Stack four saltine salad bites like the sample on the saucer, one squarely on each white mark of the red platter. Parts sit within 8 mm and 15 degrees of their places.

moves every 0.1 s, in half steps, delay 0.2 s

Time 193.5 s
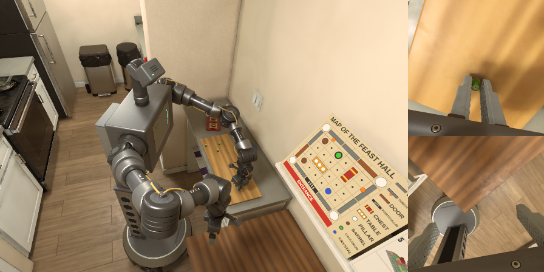C544 R526743361500600500481500402110e483646327 L570799451500600500585500552014e547702500

hold
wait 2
L498488501
L499472503
L499460516500500500496
L493460541500500500509
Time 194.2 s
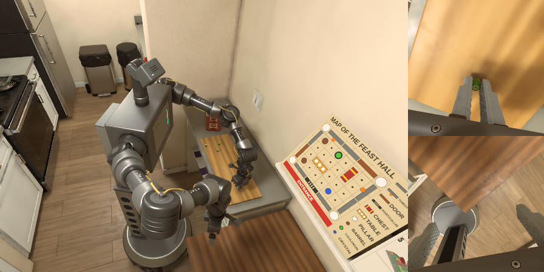C544 R526743361500600500481500402110e483646327 L570798451500600500585500552012e548701500

L487466570500500500497
L482478597e522476605
L482488611499500503509
L481494613499500503509
L479500612
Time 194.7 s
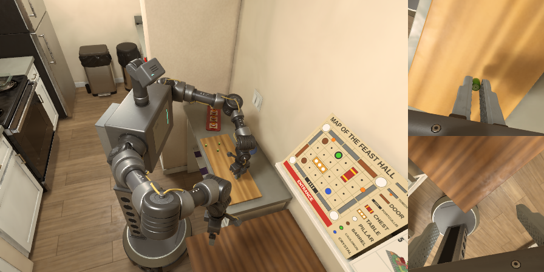C544 R526743361500600500481500402110e483646327 L567789467501600500585499552012e553695517

L480500610502500499497
L480500612502500499509
L480500612501500502509
L479500612
L480500612
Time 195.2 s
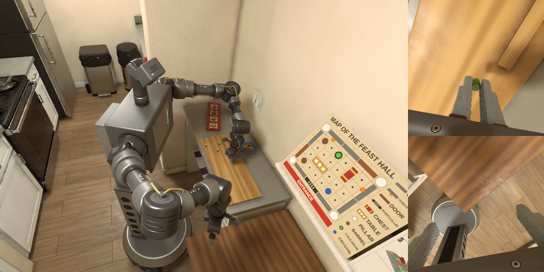C544 R526743361500600500481500402110e483646327 L562789496501600500585500552012e552693547

L480500612e463484598
L480500612500500500509
L480500612
L480500612
L480500612
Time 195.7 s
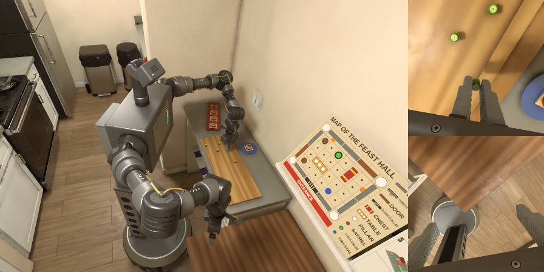C544 R526743361500600500481500402110e482646327 L557789526500600500585500552012e543690574

L480500612
L480500612
L480500612
L479500612
L480500612e430488553
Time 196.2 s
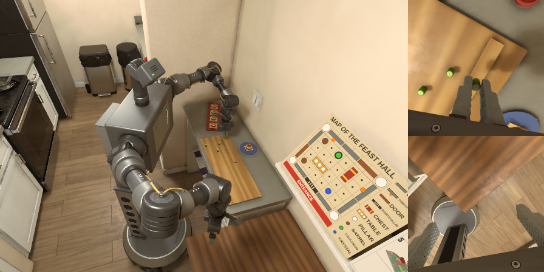C544 R526743361500600500481500402110e482646327 L552789555500600499585500552012e525688597

L480500612e430484549
L480500612
L482500611
L482498611
L480500612
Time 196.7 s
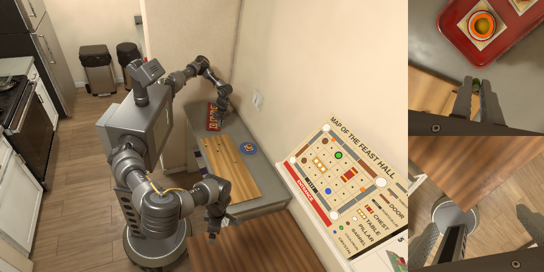C544 R526743361500600500481500402110e482646327 L547789584500600499585500552012e506686611

L480500610
L480500612
L480500612
L482500606
L481500600
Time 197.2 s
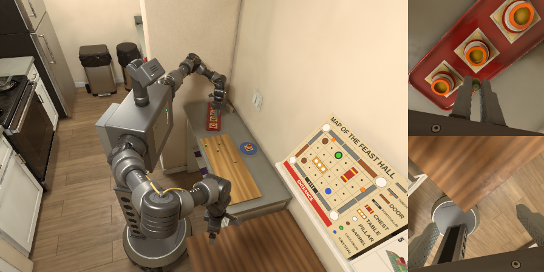C544 R526743361500600500481500402110e482646327 L542789611500600499585500552012e492685618

L485500585
L488500568
L494498543
L497498517
L499500503
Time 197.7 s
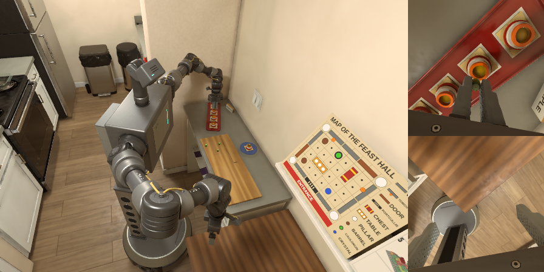C544 R526743361500600500481500402110e482646327 L538789637500600499585500552012e489686619

hold
hold
L499516498
L499530498
L500532500
L500524500
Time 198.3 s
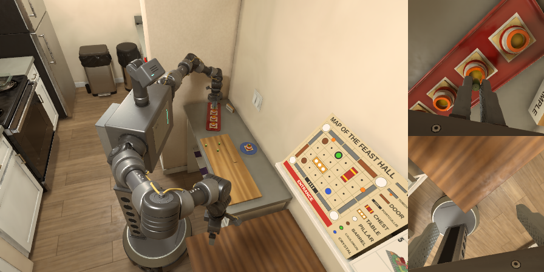C544 R526743361500600500481500402110e482646327 L538790638500600500585500552012e490686619

L500512500e510498497
L500504500500500500510
L500500500500500500509
hold
hold
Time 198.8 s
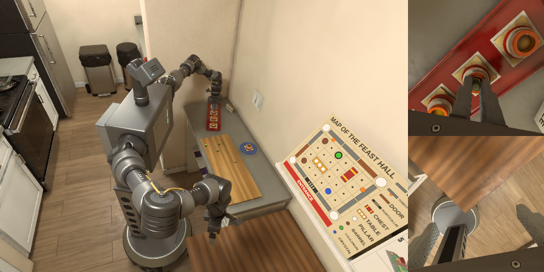C544 R526743361500600500481500402110e483646327 L538795638500600500585500552012e493687617

hold
hold
L500486500
L500472496
L494468474500502500500
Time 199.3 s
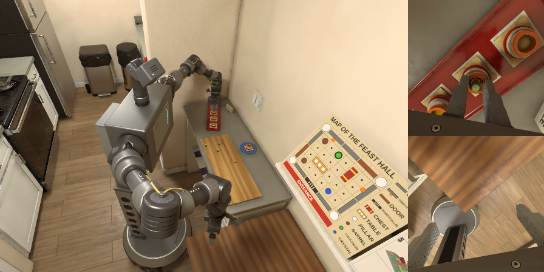C544 R526743361500600500481500402110e483646327 L538795638500600500585500552021e493687617

L490472447500506500500
L486478420500508500500
L484486401500508500500
L481494396500506500500
L483498395500506500500
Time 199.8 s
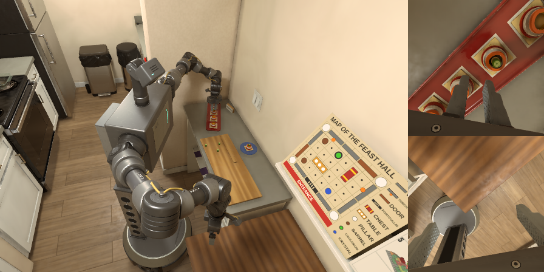C544 R526743361500600500481500402110e483646327 L536788625500600500587500549021e486685620

L482500393498508501500
L482500393498508501500
L483500395498508501500
L481500396498508501500
L482500393500508500500
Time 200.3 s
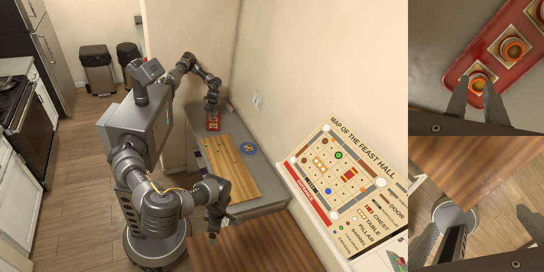C544 R526743361500600500481500402110e483646327 L531788597500600500590500543021e485684620

L482500393500508500500e561502479
L482500393498508501500
L485500394498506501500
L483502395500506500500
L483504395500508500500
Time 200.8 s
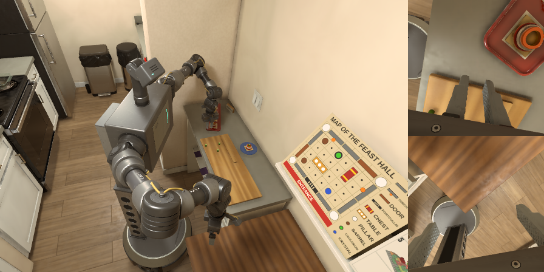C544 R526743361500600500481500402110e483646327 L526788570500600500593500537021e498685615

L482508402498508501500
L483510408498508501500e588518429
L487512426500506500500
L492512446500506500500
L493508472
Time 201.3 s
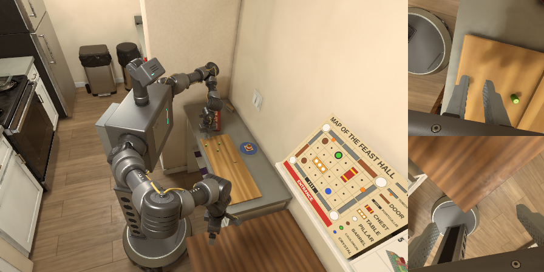C544 R526743361500600500481500402110e483646327 L522790544500600500595500530021e521691600

hold
hold
hold
hold
L502500499
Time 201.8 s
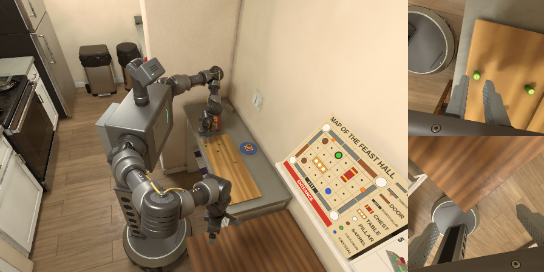C544 R526743361500600500481500402110e483646327 L521791539500600500596500528021e529693593

L504500498
hold
hold
hold
L500518500
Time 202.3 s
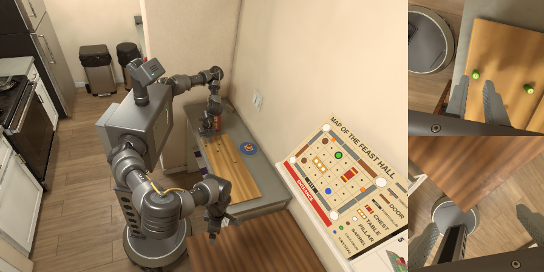C544 R526743361500600500481500402110e483646327 L521791539500600500596500528021e529693593

L500536500
L498538501
L498528501
L500516500
L500508500
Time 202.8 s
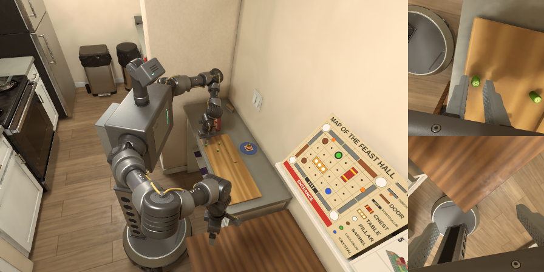C544 R526743361500600500481500402110e483646327 L521797539500600500596500528021e528697592

hold
hold
L500500500500500500493
hold
L500500500
hold
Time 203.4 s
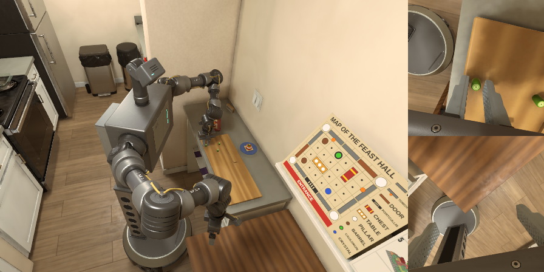C544 R526743361500600500481500402110e483646327 L521799539500600500596500528021e528698592

hold
hold
hold
hold
L498500501
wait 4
L500500500500500500497
L500500500500500500496
hold
hold
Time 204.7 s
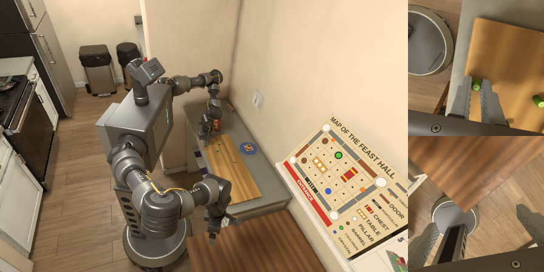C544 R526743361500600500481500402110e483646327 L521799539500600500596500528014e528698592

L500490500
L500472500
L502460514500500500496
L508458540500500500509
L517466572
L524476595
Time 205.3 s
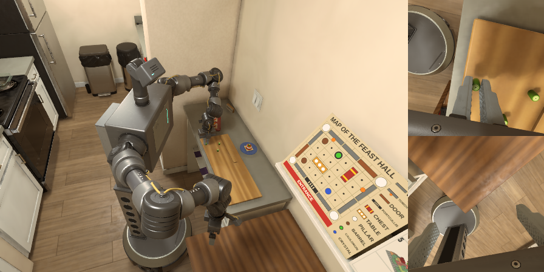C544 R526743361500600500481500402110e483646327 L521794540500600500596500528012e527695594

L527488611
L529496615
L530498612500500500496
L529498610500500500509
L527500607
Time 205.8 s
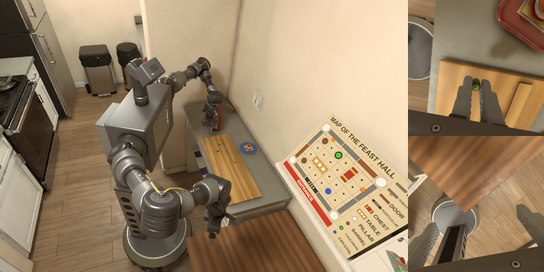C544 R526743361500600500481500402110e483646327 L527789564500600499596500528012e505687612

L527500602502500499500
L522500587
L518500569
L512500543
hold
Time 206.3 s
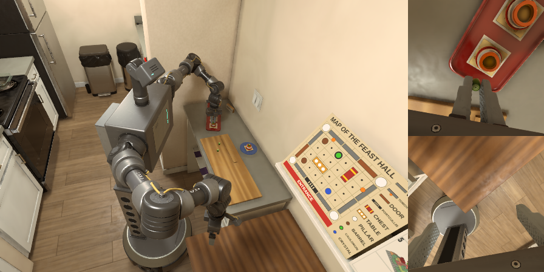C544 R526743361500600500481500402110e483646327 L534789591500600499596500528012e491685618

L501498502
hold
hold
L500516500
L500532500
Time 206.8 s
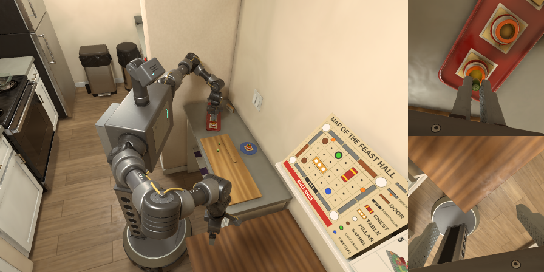C544 R526743361500600500481500402110e483646327 L536789597500600500596500528012e490685619

L498534501
L499524498
L499512498
L500504500500500500510
L498500501500500500509
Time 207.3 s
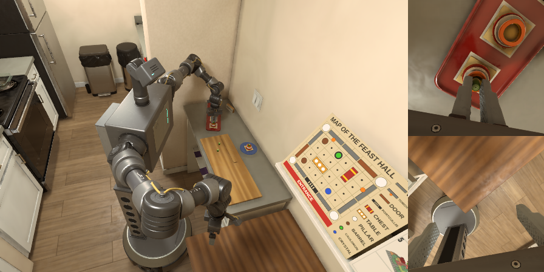C544 R526743361500600500481500402110e483646327 L535794597500600500596500528012e493687618

hold
L500500500
hold
hold
hold
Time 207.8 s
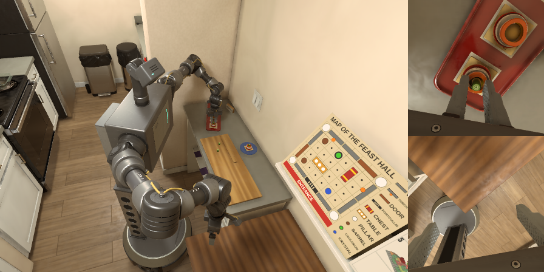C544 R526743361500600500481500402110e483646327 L535795597500600500596500528021e493687617

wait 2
L500486500
L500474496
L502468472
L503472445e522492494
L508480416e543494484
L511486397e561496475
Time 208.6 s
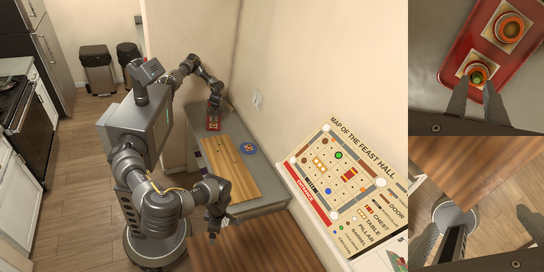C544 R526743361500600500481500402110e483646327 L536791594500600500596500528021e492686618

L509494389e574502464
L511498388e582508454
L508500387
L507500390
L509502389
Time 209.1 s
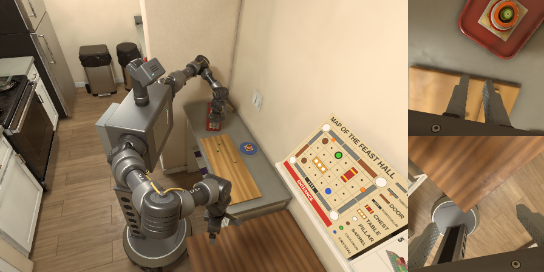C544 R526743361500600500481500402110e483646327 L538788569500600500596500528021e508685610

L509504389
L510506395e580512417
L508510405e570510420
L507512423
L504512443
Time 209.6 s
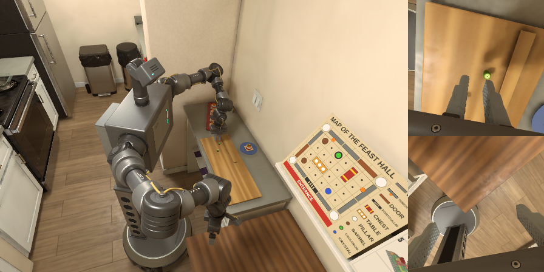C544 R526743361500600500481500402110e483646327 L540789543500600500596500528021e530689592

L501506471
hold
hold
hold
L500518500
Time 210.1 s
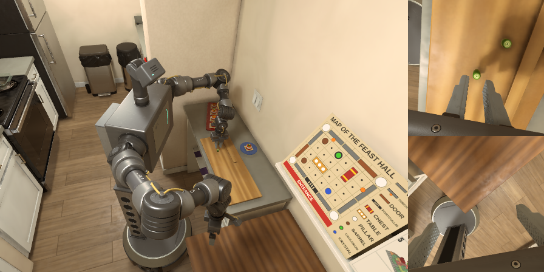C544 R526743361500600500481500402110e483646327 L541791528500600500596500528021e538692580

L500536500
L499538503
L499528503
L500518500
L500510500
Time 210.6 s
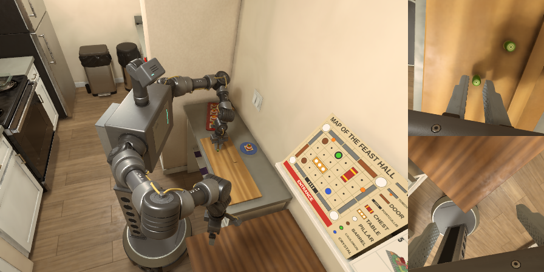C544 R526743361500600500481500402110e483646327 L541796528500600500596500528021e538695580

hold
hold
L500498500500500500493
hold
hold
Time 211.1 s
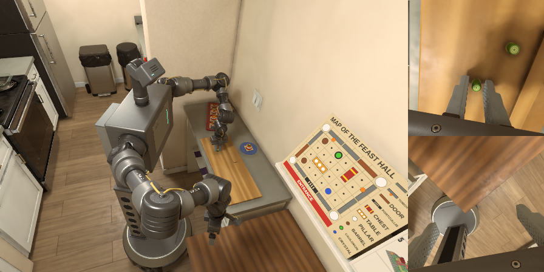C544 R526743361500600500481500402110e483646327 L541799528500600500596500528021e538697580

hold
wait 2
L500500500500500500497
L500500500500500500496
hold
hold
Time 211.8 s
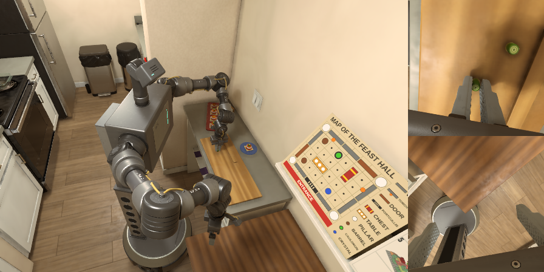C544 R526743361500600500481500402110e483646327 L541799528500600500596500528013e538697580

L500488500
L500468500500500500496
L498454514500500500509
L497454539500500500497
L495462569
L495472591
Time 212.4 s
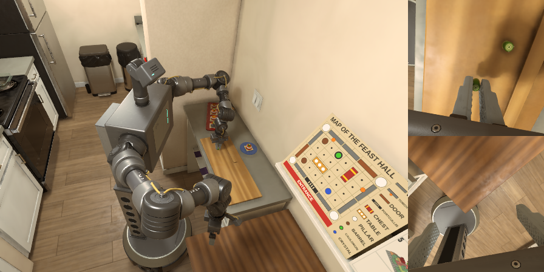C544 R526743361500600500481500402110e483646327 L541793529500600500596500528011e537693582

L493484605e428476577
L493494610
L495498609
L494500607
L496500606
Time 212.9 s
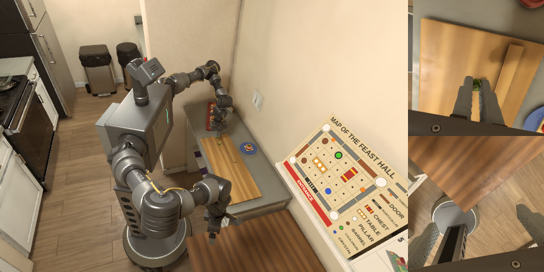C544 R526743361500600500481500402110e483646327 L540787552500600499596500528011e521687601

L493500605
L494500607
L494500607
L496500606
L496502606
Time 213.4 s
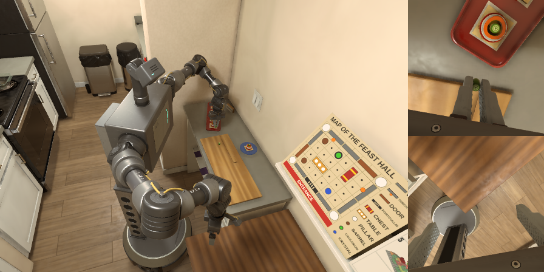C544 R526743361500600500481500402110e483646327 L539787580500600499596500528011e500685615

L496504602
L494504598
L495506582
L495506564
L499504540
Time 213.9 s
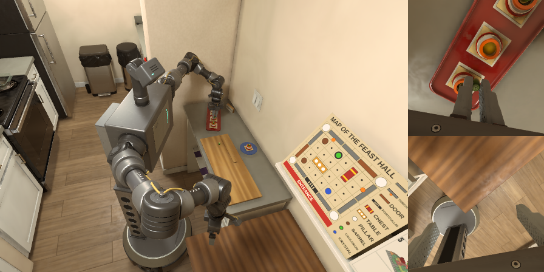C544 R526743361500600500481500402110e483646327 L537788608500600499596500528011e488684619

L500502518
hold
hold
hold
L500516500
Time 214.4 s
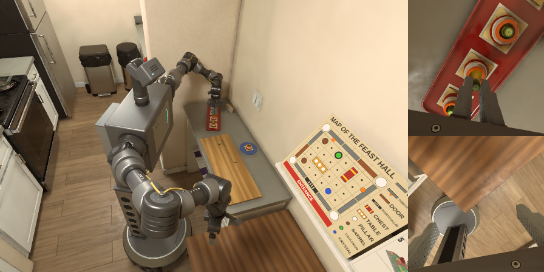C544 R526743361500600500481500402110e483646327 L537789617500600500596500528011e486684620

L500530500
L499532498
L499524498
L500512500
L500504500500500500510
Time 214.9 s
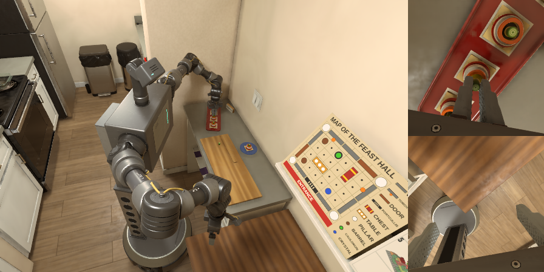C544 R526743361500600500481500402110e483646327 L537793617500600500596500528011e489686619

hold
hold
hold
hold
hold
